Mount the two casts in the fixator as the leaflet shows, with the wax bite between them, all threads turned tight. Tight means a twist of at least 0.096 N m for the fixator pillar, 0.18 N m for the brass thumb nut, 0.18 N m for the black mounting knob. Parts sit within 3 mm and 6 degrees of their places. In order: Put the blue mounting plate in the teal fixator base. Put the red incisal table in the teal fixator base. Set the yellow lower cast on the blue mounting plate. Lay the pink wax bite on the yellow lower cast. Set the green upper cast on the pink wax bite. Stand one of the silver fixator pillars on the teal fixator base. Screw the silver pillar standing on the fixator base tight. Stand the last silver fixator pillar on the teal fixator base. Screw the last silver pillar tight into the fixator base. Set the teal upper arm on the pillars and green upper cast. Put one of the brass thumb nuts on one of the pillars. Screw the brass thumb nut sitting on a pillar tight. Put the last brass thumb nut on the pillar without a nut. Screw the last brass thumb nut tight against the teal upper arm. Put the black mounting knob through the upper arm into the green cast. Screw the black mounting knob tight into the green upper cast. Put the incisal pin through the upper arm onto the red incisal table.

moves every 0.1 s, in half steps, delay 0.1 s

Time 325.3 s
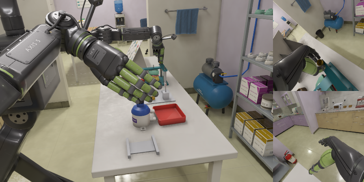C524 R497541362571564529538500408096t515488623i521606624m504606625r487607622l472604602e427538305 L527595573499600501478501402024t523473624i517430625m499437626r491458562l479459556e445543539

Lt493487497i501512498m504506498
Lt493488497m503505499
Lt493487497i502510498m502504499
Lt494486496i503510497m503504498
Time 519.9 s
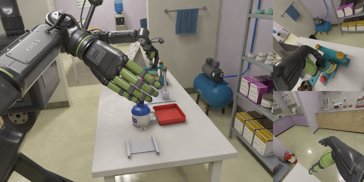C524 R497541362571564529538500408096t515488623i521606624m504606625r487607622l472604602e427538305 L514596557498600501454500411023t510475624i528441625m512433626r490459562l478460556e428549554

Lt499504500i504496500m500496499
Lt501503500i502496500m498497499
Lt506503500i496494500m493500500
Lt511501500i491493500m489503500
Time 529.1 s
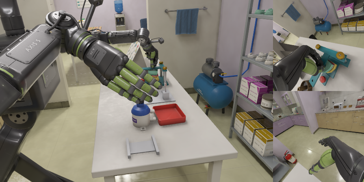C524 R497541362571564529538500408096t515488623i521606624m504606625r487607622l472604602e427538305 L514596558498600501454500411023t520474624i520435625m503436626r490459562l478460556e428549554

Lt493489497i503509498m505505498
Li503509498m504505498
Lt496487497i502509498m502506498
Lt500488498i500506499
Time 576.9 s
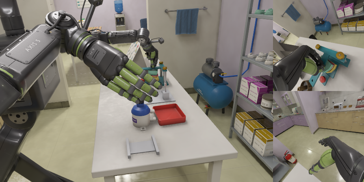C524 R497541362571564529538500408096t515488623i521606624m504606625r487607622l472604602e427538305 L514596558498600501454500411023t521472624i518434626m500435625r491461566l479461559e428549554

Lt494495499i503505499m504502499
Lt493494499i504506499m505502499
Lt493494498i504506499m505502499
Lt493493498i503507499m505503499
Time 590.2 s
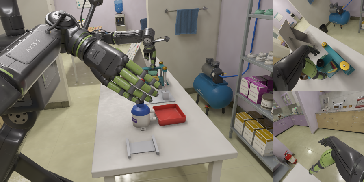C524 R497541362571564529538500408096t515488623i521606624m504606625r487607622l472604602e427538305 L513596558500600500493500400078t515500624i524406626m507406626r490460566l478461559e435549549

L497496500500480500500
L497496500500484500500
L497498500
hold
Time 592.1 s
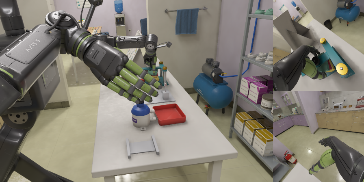C524 R497541362571564529538500408096t515488623i521606624m504606625r487607622l472604602e427538305 L513604558500600500505500400072t515496624i524409626m506410626r490460566l478461559e438553545

Lt500501500m500505500
Lt500501500i500504500m500505500
Li500504500m500505500
Li500504500m500505500
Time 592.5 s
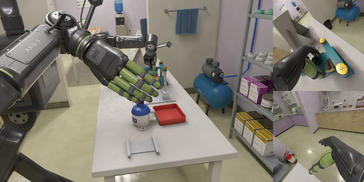C524 R497541361571564529538500408096t515488623i521606624m504606625r487607622l472604602e427538305 L513604558500600500505500400066t515496624i524413626m506416626r490460566l478461559e438553545

Li500499500m500501500
Lt500490500i500502500m500504499r500500499l501500499
Lt501481499i499507499m500508498r500500497l501500497
Lt501475498i499511499m499511497
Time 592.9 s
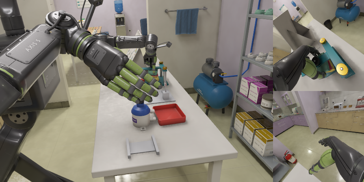C524 R497541362571564529538500408096t515488623i521606624m504606625r487607622l472604602e427538305 L513604558500600500505500400063t515495624i524415626m507418626r490460565l479461559e438553545

Lm499512497r500500497l501500497
Lt502475497i499513499m500514497r500500497
Ll501499498
Lr500500497l500500498
hold
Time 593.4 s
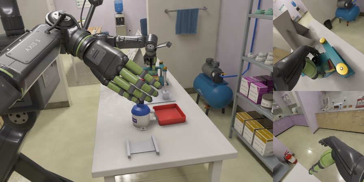C524 R497541362571564529538500408096t515488623i521606624m504606625r487607622l472604602e427538305 L513604558500600500505500400061t514493624i523416625m507418625r490460561l479460555e438553545

L498498501500498500500m499514497r500499497l500500498
L500498500500494500500
L499498498500488500500
L499498498499486498500t503475497r500499498l500499499
L499498498500486500500
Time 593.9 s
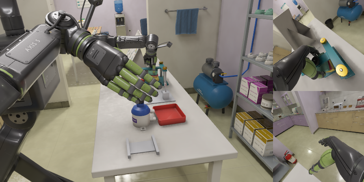C524 R497541362571564529538500408096t515488623i521606624m504606625r487607622l472604602e427538305 L513604558500600500509500400061t514493624i523416625m506418625r490459558l479460552e439554544

L499498498500486500500
L500498497500486500500r499498499l500499499e514492486
L500498500500484500500
L500498500500486500500
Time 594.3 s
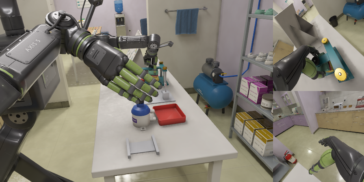C524 R497541362571564529538500408096t515488623i521606624m504606625r487607622l472604602e427538305 L513604558500600500520500402061t515493624i523416625m506418625r490458556l478459551e442553541

L500498500500486500500
L500498500500486500500
hold
L497498500
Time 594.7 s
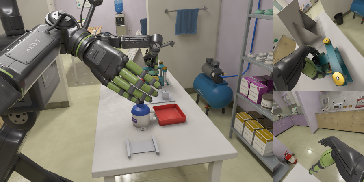C524 R497541361571564529538500408096t515488623i521606624m504606625r487607622l472604602e427538305 L514604558500600500531500405061t515493624i523416625m506419625r490457556l478459551e445553538

hold
hold
hold
L498498501499502498500
L498498501499504498500
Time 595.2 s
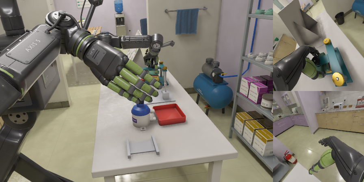C524 R497541362571564529538500408096t515488623i521606624m504606625r487607622l472604602e427538305 L514604558500600500532500405061t515493624i523416625m506419625r490457556l478459551e445553538

L497498500500504500500
hold
hold
Lt501481499i500509500m500510499
Lt500494500i500503500m500503500
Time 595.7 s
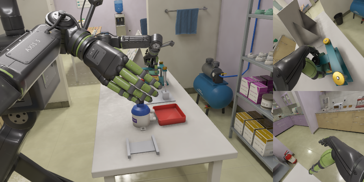C524 R497541361571564529538500408096t515488623i521606624m504606625r487607622l472604602e427538305 L513604558500600500529500404062t515494624i523415625m506418626r490457556l478459551e444553539

Lt500501500i500499500m500499500
Lt500503500i500497500m500497500
Lt500505500i500495500m500495500
Lt500507500i500491500m500489500r500502504l500500503
Lt500504500i500494500m500491500r500501504l500501503
Lt500501500i500498500m500495500r500502507l501502506
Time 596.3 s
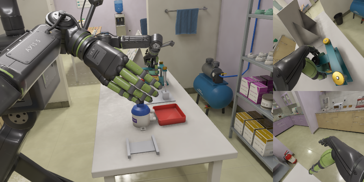C524 R497541361571564529538500408096t515488623i521606624m504606625r487607622l472604602e427538305 L514604558500600500529500404077t515500624i523408625m506410626r490458558l478459552e444553539

L497496500t500499500l501501503
L497488500r500500503l500500503
L498476501t500499500r500500502l500500502
L497462503r500500502
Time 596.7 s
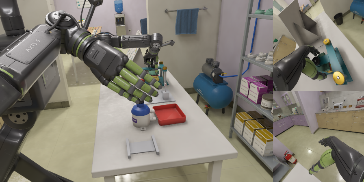C524 R497541362571564529538500408096t515488623i521606624m504606625r487607622l472604602e427538305 L514603558500600500529500404078t515500624i523407625m506407626r490459563l478460557e444552539

L497454500
L497468500r500500502l501500501
L497488500r500500501
hold
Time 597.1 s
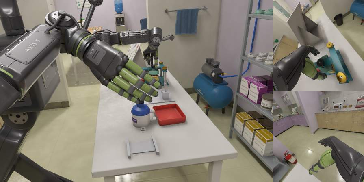C524 R497541361571564529538500408096t515488623i521606624m504606625r487607622l472604602e427538305 L514596558500600500529500404077t515499624i523407625m506407626r490460566l478460559e444549539

hold
L498498501500510500500t500487500i501512500m500512500
L498498501500518500500
L496498501500520500500t500488500i500511500m500512500
L497498500500518500500t500499500i500501500m500501499
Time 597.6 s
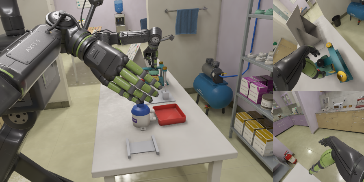C524 R497541361571564529538500408096t515488623i521606624m504606625r487607622l472604602e427538305 L514596558500600500523500403059t515490624i524417626m506416626r490460566l479460559e443549541

L498498501500518500500t500492500i499504500m500505499r500500499l500500499
L498500501499520498500t500497500i500504500m500504500r501500500l500501501
L498500501499520498500t500496500r500500501
L498498501502518499500t500494499i500504499m500503499r500500499l501500500
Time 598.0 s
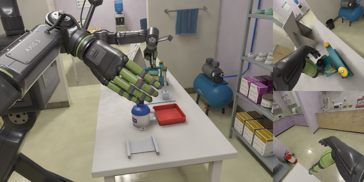C524 R497541361571564529538500408096t515488623i521606624m504606625r487607622l472604602e427538305 L514596558500600500508500400045t515483624i523422626m506422625r490460566l479461559e440550544

L497496500502510499500t500501500i500501500m500501500r499500500l501500500
Lt500501500
Lr500500501
hold
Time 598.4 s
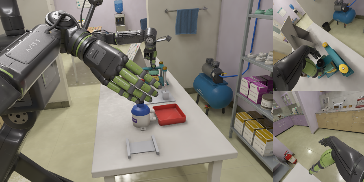C524 R497541362571564529538500408096t515488623i521606624m504606625r487607622l472604602e427538305 L514596558500600500500500400042t515482624i524424625m506424625r490460566l479461559e438550546

Lt500495500i500505500m500505500
L498500501
L498502501t500495500i500506500m500505500
Lt500496500i500506500m500505500
L499500498t500496500i500506500m500505500
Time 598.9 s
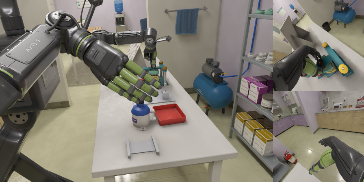C524 R497541362571564529538500408096t515488623i521606624m504606625r487607622l472604602e427538305 L514596558500600500500500400033t515478624i524429626m506429625r490460566l479461560e438550546

Lt500501500i500506500m500505500
Li500506500m500505500
Lt500495499i500503499m500502499r500500499
Lt501487498i499505498m500504498r500500497l500499498
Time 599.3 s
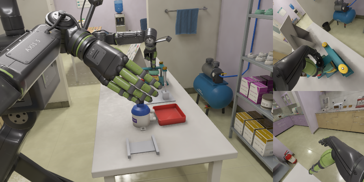C524 R497541362571564529538500408096t515488623i521606624m504606625r487607622l472604602e427538305 L514596558500600500500500400028t515478624i524435626m506434626r490460566l479461560e438550546

Lt501481496i499507497m500506497l500500497
Li499508497m500507497r500500497l501500497
Lt501482495i498510497m500509497r500500497l501500497
Lr500500497
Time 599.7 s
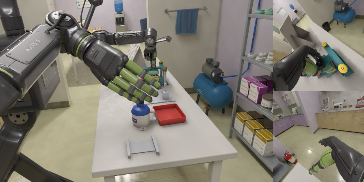C524 R497541361571564529538500408096t515488623i521606624m504606625r487607622l472604602e427538305 L514596558500600500500500400024t515474624i524436625m506435625r490460563l479461557e438550546

Lr500500497l500500498
Lr500500497l500500498
hold
Lr500499497l500499498
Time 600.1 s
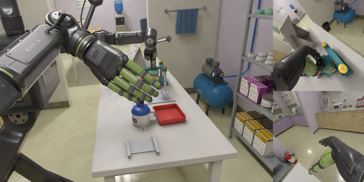C524 R497541362571564529538500408096t515488623i521606624m504606625r487607622l472604602e427538305 L514596558500600500500500400024t515474624i523436625m506435625r490460560l479461554e438550546

hold
hold
L497498503
Lr499499499l500499499
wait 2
L496496501500508500500t502480494i499510497r500498499l500499500
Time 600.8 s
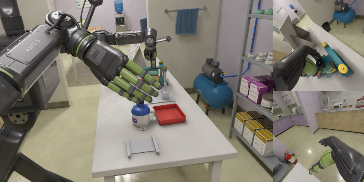C524 R497541361571564529538500408096t515488623i521606624m504606625r487607622l472604602e427538305 L514596558500600500500500400024t515475624i523436625m506435625r490458556l478459551e438550546

L496496501500514500500m500509496e490492510
L497498500500516500500
L497496500500518500500
L498496501500518500500
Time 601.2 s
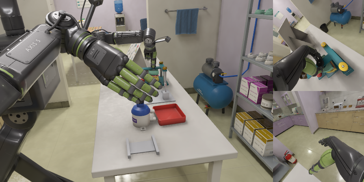C524 R497541362571564529538500408096t515488623i521606624m504606625r487607622l472604602e427538305 L514596558500600500492500400024t516474624i524436625m506435625r490457556l478458551e436549548

L498496501500516500500
hold
hold
hold
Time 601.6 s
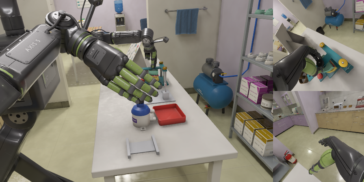C524 R497541362571564529538500408096t515488623i521606624m504606625r487607622l472604602e427538305 L514596558499600500481500402024t516475624i524436625m506435625r490457556l478458551e434549550

hold
hold
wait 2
L499496498500508500500t501477493i498512496m500510496
L499496498500516500500
